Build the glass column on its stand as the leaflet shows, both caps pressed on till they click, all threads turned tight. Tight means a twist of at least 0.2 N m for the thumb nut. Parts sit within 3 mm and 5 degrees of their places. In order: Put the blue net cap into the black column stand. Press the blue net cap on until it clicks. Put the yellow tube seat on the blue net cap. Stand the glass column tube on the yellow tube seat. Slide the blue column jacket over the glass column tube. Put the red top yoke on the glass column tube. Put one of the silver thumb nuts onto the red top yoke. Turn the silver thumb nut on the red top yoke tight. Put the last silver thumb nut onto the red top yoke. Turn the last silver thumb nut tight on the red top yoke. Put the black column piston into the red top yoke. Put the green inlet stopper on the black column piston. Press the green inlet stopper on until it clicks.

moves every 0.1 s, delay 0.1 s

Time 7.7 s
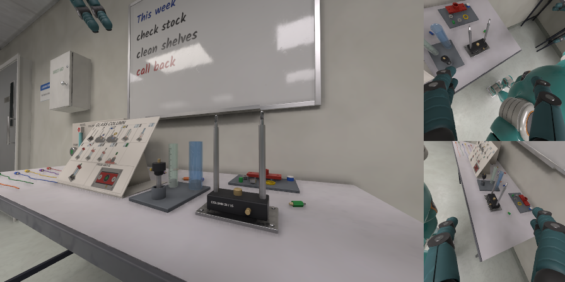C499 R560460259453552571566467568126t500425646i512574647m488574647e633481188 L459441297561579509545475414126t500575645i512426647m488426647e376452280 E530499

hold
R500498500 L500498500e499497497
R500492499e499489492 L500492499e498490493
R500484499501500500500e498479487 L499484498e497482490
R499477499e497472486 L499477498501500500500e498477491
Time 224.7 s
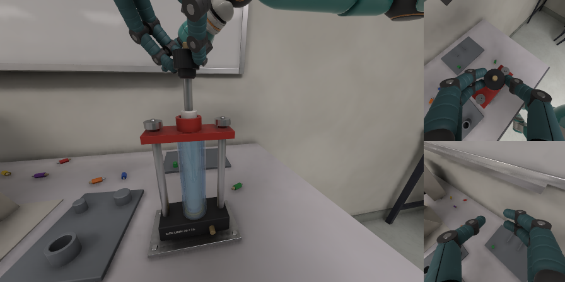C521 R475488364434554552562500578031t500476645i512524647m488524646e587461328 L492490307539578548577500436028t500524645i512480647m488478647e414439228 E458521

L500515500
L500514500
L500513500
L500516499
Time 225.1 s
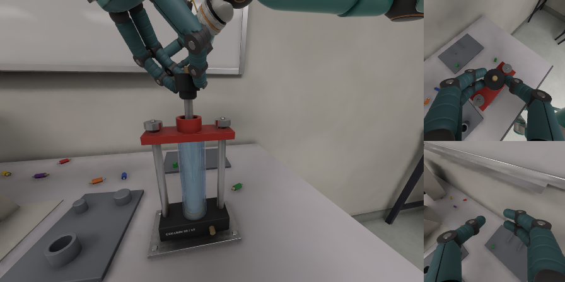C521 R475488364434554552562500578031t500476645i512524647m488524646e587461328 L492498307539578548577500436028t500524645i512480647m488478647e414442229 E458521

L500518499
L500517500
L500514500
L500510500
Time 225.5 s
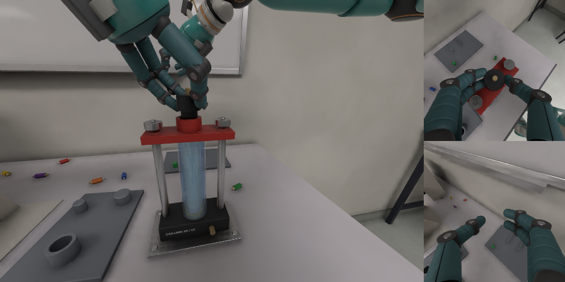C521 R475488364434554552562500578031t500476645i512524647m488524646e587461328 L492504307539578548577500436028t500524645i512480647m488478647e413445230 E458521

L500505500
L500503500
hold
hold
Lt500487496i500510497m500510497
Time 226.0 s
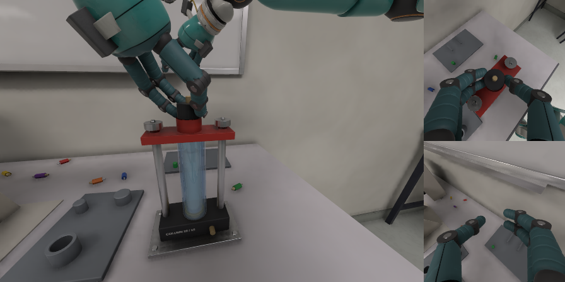C521 R475488364434554552562500578031t500476645i512524647m488524646e587461328 L492506307540578549577501436028t500524645i512480647m488478646e413446230 E458521

Lt500496499i500503499m500503499
Lt500501500i500499500m500499500
Lt500502500i500498500m500498500
Lt500503500i500497500m500497500
Lt500504500i500496500m500496500
Lt500507500i500492500m500493500
Lt500504500
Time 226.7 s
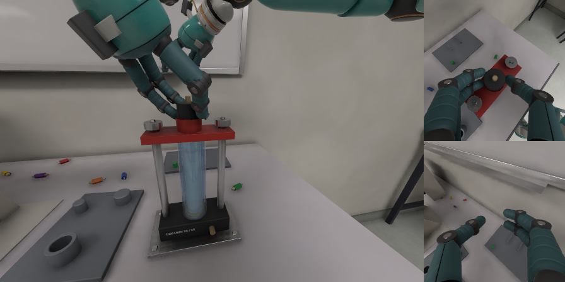C521 R475488364434554552562500578031t500476645i512524647m488524646e587461328 L492507307539578548577500436035t500527645i512476647m488474646e413446230 E458521

Lm500497500
hold
hold
hold
R498513500497499495500t500502500i500499500 L500490500e502491499
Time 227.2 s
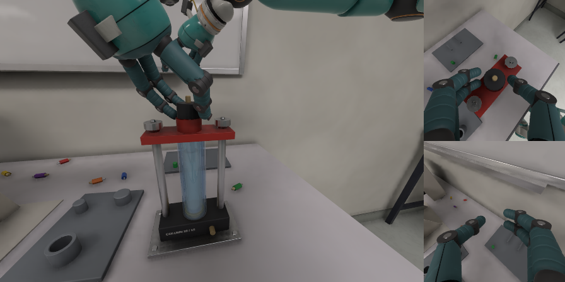C521 R475488364434553552562500578031t500476645i512524647m488524646e587461328 L492507307539578548577500436045t500532646i512469647m488469646e413446231 E458521

R497527499493498489500t500507498i500495499m500496499 L500479501499499500500
R495540499490497484500t500502500i500498500m500499500 L499469501
R494547499488497481500t500507498i500494499m500494499e471509510 L494465499500498500500
R494550498487497480500t500497501i500501501m500500501 L477475492502494500500
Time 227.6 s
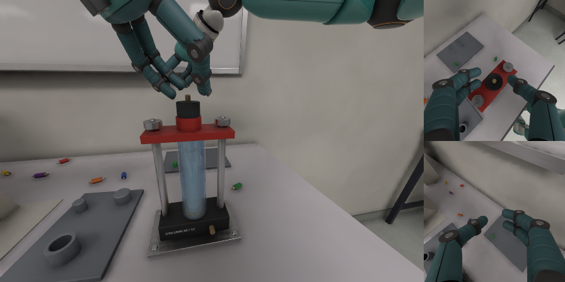C521 R473504364445573541559498581024t500480645i512521646m488521646e579465331 L491495307539579548578500438045t500532646i512469647m488469646e413439228 E458521

R494546498488496481500 L460487486503489500500
R495540498489497483500t500496501 L451495483504486499500e475491461
R495535499491498485500i500501500 L450498483504485500500
R495539499490497484500 L451499483504486500500
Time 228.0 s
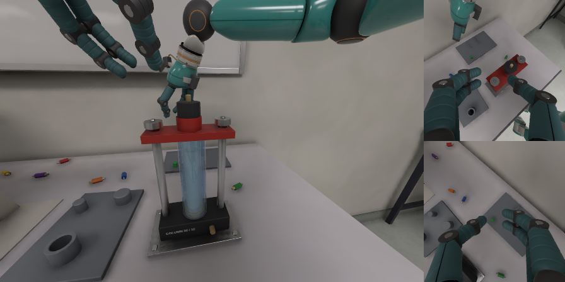C521 R472520363462589527555498584027t500478645i512521647m488521647e568469334 L474491302530576558587502451045t500532646i512469647m488469646e406436217 E458521

R495547499488497481500 L450499483504486500500
R494550499487497480500 L449499483504485500500
R493548498488497481500 L449499483504485500500e486502459
R495538499491497485500 L450499483504486500500e489502459
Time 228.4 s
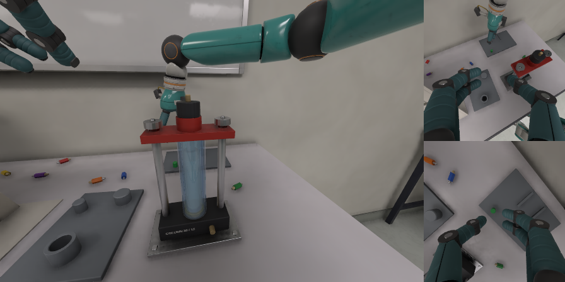C521 R470543362490599506550499587027t500478645i512521647m488521647e545479333 L449490293515571569596505474045t500532646i512469647m488469646e396437194 E458521

R497526500494498490500 L451498483504486500500e491504460
R499513500497500495500 L452499484504485500500e492506462
R500505500499500498500 L451500484504485500500e494507464
L450499484505485500500e496507464
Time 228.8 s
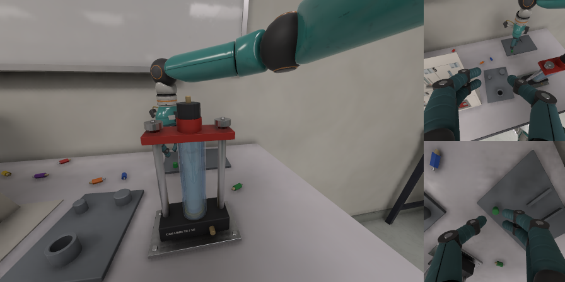C521 R469550362500600500548500588027t500478645i512521647m488522647e536482331 L427490286500567575600505496045t500532646i512469647m488469646e392439178 E458521

L450499484505485500500e498507466
L450497484504486500500e500507468
L451498484504486500500e502505472
L450499484504485500500
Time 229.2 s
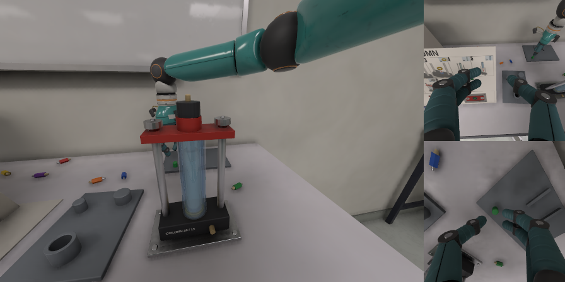C521 R469550362500600500548500588027t500478645i512521647m488522647e536482331 L405489279484561577598504517045t500532646i512469647m488469646e392442164 E458521

L450500484504485500500
L450499484504485500500
L450498485504485500500
L452498485504486500500
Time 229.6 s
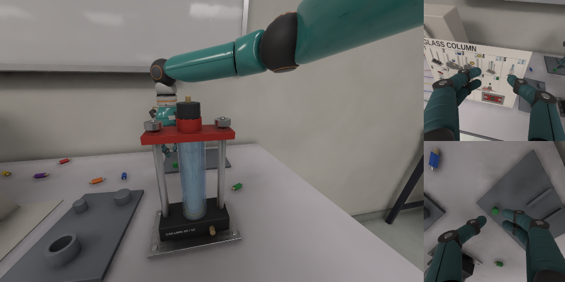C521 R469550362500600500548500588027t500478645i512521647m488522647e536482331 L383489272467557575592502539045t500532646i512469647m488469646e393445155 E458521

L456498486504487500500
L466499489503490500500
L477500493502493500500
L488500497
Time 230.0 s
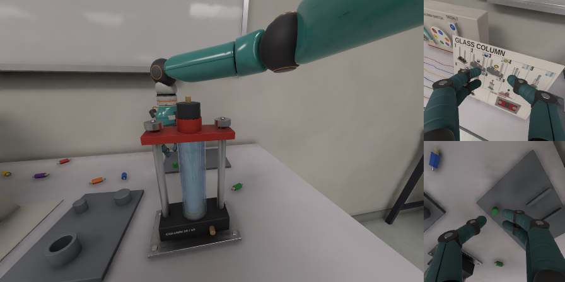C521 R469550362500600500548500588027t500478645i512521647m488522647e536482331 L368488267456554572585500552045t500532646i512469647m488469646e394446151 E458521

L496500499
hold
hold
R501510499
R502520499
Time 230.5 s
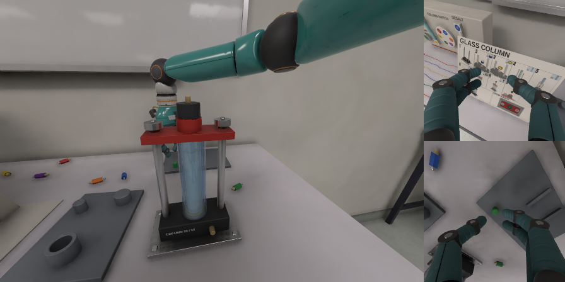C521 R469552362500600500548500588027t500478645i512521647m488522647e536483331 L367488267455553572585500553045t500532646i512469647m488469646e394446151 E458521

R502523499
R501519500
R501516499
R500513499
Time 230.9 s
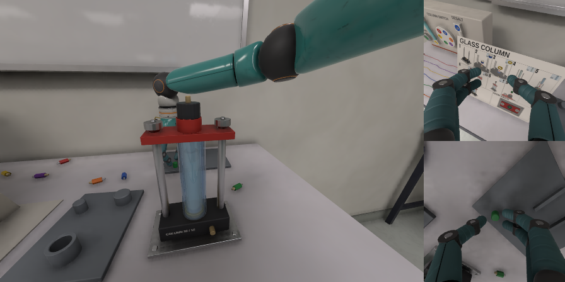C521 R470560361500600500548500588027t500478645i512521647m488522647e535487330 L367488267455553572585500553045t500532646i512469647m488469646e394446151 E458521

R500507500
R500503500
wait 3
Rt500505500i500495500m500495500
hold
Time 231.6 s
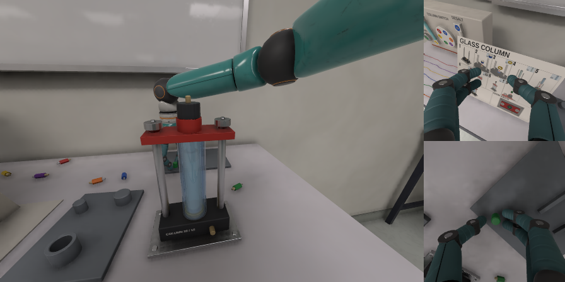C521 R470562361500600500548500588027t500478645i512521647m488521647e535488329 L367488267455553572585500553045t500532646i512469647m488469646e394446151 E458521

Ri500495500m500495500
Rt500505500i500494500m500495500
Rt500504500i500495500m500495500
Rt500504500i500494500m500495500
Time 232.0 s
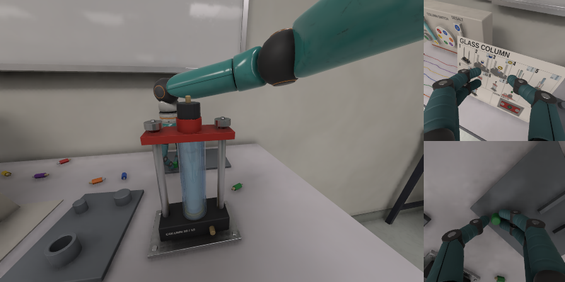C521 R470562361500600500548500588013t500485645i512514647m488515647e535488329 L367488267455553572585500553045t500532646i512469647m488469646e394446151 E458521

Rt500505500i500494500m500494500
Ri500494500m500494500
Rt500499500i500499500m500494500
Rt500503498i500496498m500497498
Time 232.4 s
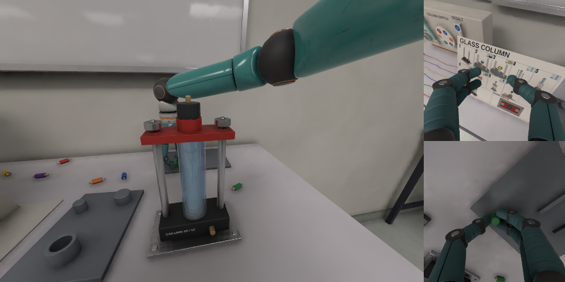C521 R470562361500600500548500588007t500486646i512511648m488511647e535488329 L367488267455553572585500553045t500532646i512469647m488469646e394446151 E458521

Rt500508496i500493496m500495497
Rt500511496i500493497
hold
Rt500509497m500495498
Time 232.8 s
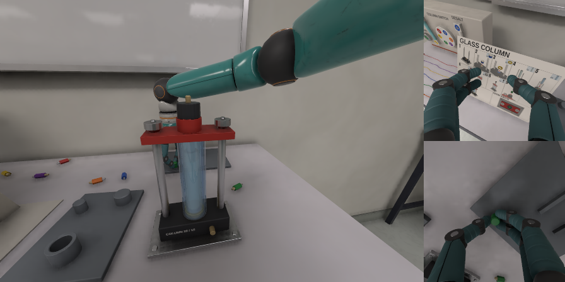C521 R470562361500600500548500588005t500488645i512510647m488510646e535488329 L367488267455554572585500553045t500532646i512469647m488469646e394446151 E458521

Rt500508497
Ri500493497
hold
R500494500
R500482500e503487504
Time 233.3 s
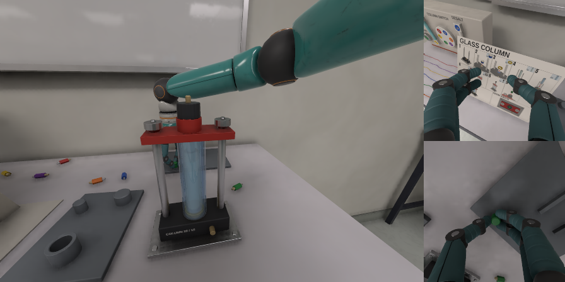C521 R470562361500600500548500588005t500488645i512510647m488510646e535488329 L367488267455553572585500553045t500532646i512469647m488469646e394446151 E458521

R500469500m500494497 Le500497501
R500461499t500509496i500492497
R502456496
R503450493m500494498
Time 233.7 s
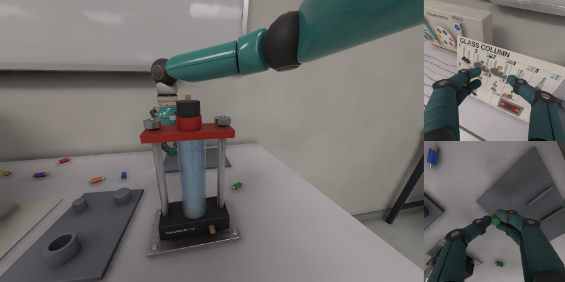C521 R470548361500600500548500588005t500488645i512510647m488510646e537481332 L367488267455554572585500553045t500532646i512469647m488469646e394445151 E458521

R505449490500499499500
R505448488e509473502
R505447487499499500500e509472501
R505447487499498500500t500509496m500493497e507473501
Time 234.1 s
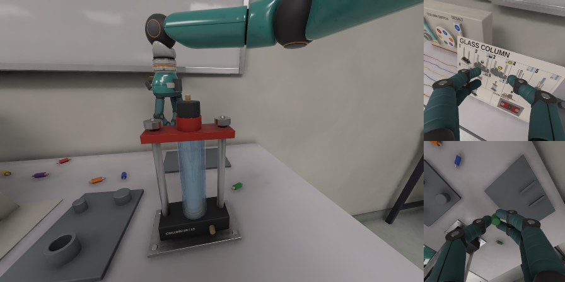C521 R472523356500600500547500588005t500488645i512510647m488510646e543468333 L367488267455553572585500553045t500532646i512469647m488469646e394445151 E458521

R505449486
R505448486500499500500t500510496i500491496
R508449481500498500500
R512457473500497500500
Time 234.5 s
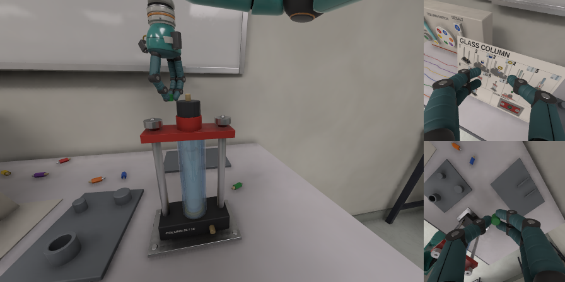C521 R474503350500600500545500589005t500488645i512510647m488510646e545460333 L367487267455553572585500553045t500532646i512469647m488469646e394445151 E458521

R515468464500496500500e516482498
R517481456499496500500t500511495i500491496m500492497e520479497
R520491451499496499500e521484498
R521499449499496499500e519492499
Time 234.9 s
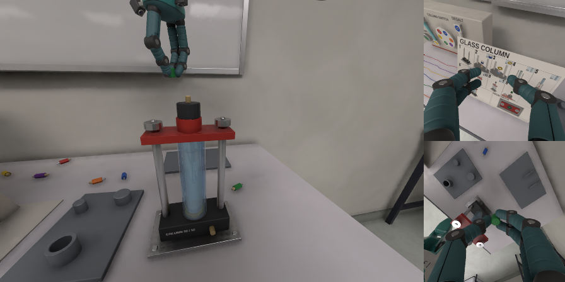C521 R482491331500600501539499592005t500488645i512510646m488509646e554450332 L367488267455554572585500553045t500532646i512469647m488469646e394445151 E458521

R520500450499496500500
R519499452499496500500
R516501459499497500500
R512501470499498500500
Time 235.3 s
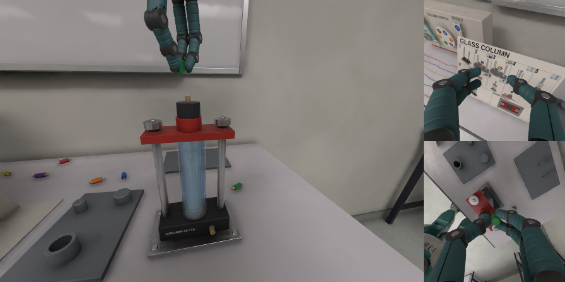C521 R490491311500600501534499594004t500488645i512510646m488509646e559448332 L367488267455553572585500553045t500532646i512469647m488469646e394445151 E458521

R507500482
hold
R500500499
hold
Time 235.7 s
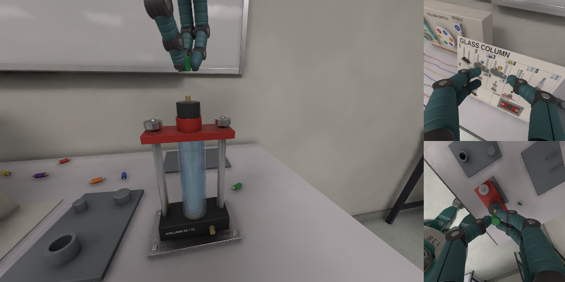C521 R492491306500600500533500594004t500488645i512510646m488509646e560447332 L367488267455553572585500553045t500532646i512469647m488469646e394445151 E458521

hold
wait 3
R500508500
R501515499
R501517499501500500500
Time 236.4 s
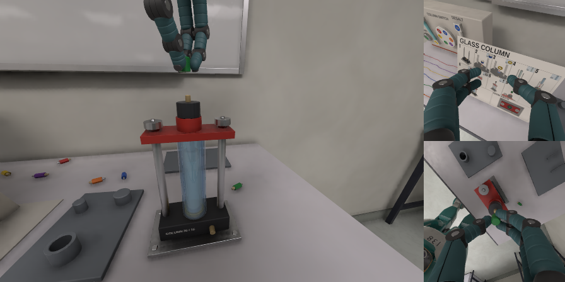C521 R492493306500600500533500594004t500488645i512510646m488509646e560449332 L367488267455553572585500553045t500532646i512469647m488469646e394445151 E458521

R501515500
R500512500
R500509500
R500508500
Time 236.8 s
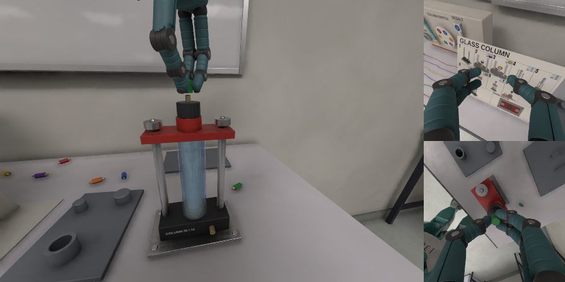C521 R492499306500600501533499594004t500488645i512510646m488509646e560451332 L367488267455553572585500553045t500532646i512469647m488469646e394445151 E458521

R500507500
R500504500
hold
hold
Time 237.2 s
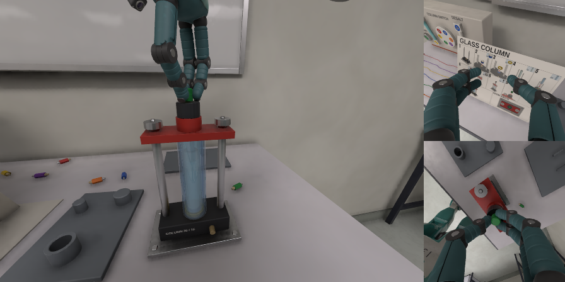C521 R492501306500600501533499594005t500488645i512510647m488510646e561452333 L367488267455553572585500553045t500532646i512469647m488469646e394445151 E458521

R500501500t500505498i500495499m500496499
Rt500499500i500499500m500499500
Rt500498500i500501500m500501500
Rt500497500i500503500m500503500
Rt500497500i500504500m500504500
Rt500497500i500504500m500504500
Rt500499500i500504500m500503500
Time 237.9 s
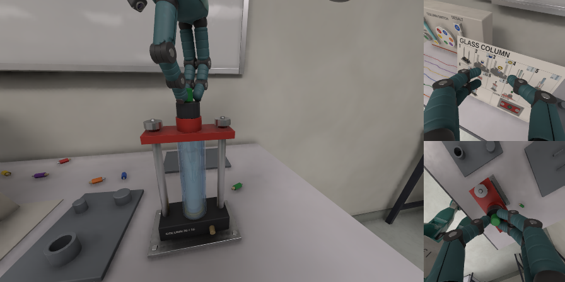C521 R492501306500600501533499594012t500484645i512513647m488513646e561452333 L367488267455554572585500553045t500532646i512469647m488469646e394445151 E458521

hold
hold
hold
R500498500
R500494500i500499500
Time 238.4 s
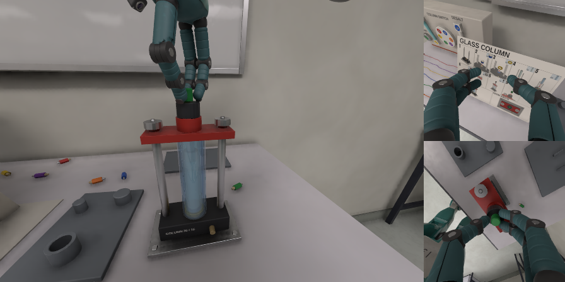C521 R492501306500600501533499594015t500484645i512516647m488515646e561452333 L367488267455553572585500553045t500532646i512469647m488469646e394445151 E458521

R500490500t500499500i500501500m500502500
R500488500
R500488500
R500489500t500499500
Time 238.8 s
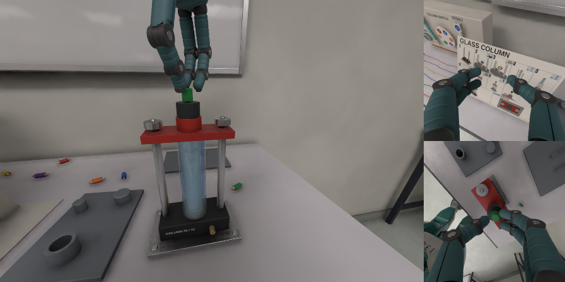C521 R492496306500600501533499594017t500483645i512517647m488516646e560450332 L367488267455553572585500553045t500532646i512469647m488469646e394445151 E458521

R500493500
hold
hold
hold
R501501503t500504500i500495500m500495500
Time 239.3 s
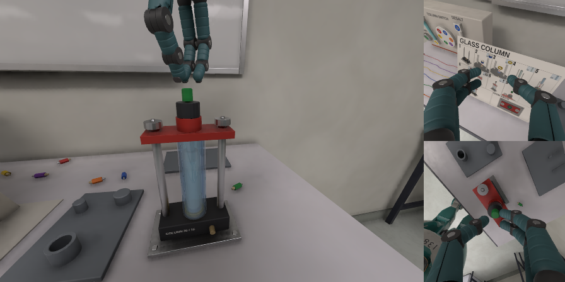C521 R492495306500600501533499594017t500482645i512517647m488517647e560449332 L367488267455553572585500553045t500532646i512469647m488469646e394445151 E458521

R502501507
R503501508i500495500m500495500
R503501507499500500500t500499500i500499500m500499500
R502501505t500506498i500495498m500495498
